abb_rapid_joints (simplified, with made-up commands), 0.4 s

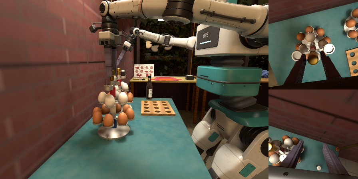R joints 108 59 -97 90 -95 73 29, 612 -360 313, 50 2 -87, 5 -100 1, 59. L joints 99 6 -86 48 -86 100 31, 586 72 280, -1 0 -100, -20 -98 0, 44. Torso joints 292. Base. Camera 483 698 339, 1 -98 -21, -100 0 -1
T_ROB_R: MoveAbsJ [108.1,59.3,-96.7,89.5,-95.2,72.5,28.8], v10, fine, tool0;
T_ROB_R: g_MoveTo 59.4;
T_ROB_L: MoveAbsJ [99.4,6.5,-86.4,48.1,-85.9,99.9,30.7], v10, fine, tool0;
T_ROB_L: g_MoveTo 43.6;
Set_torso [292.3];
Set_base [0.0,0.0,0.0];

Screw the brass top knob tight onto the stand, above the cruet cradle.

T_ROB_L: MoveAbsJ [99.7,6.6,-87.1,48.3,-85.2,99.5,80.0], v10, fine, tool0;
Set_base [-0.1,0.0,0.0];
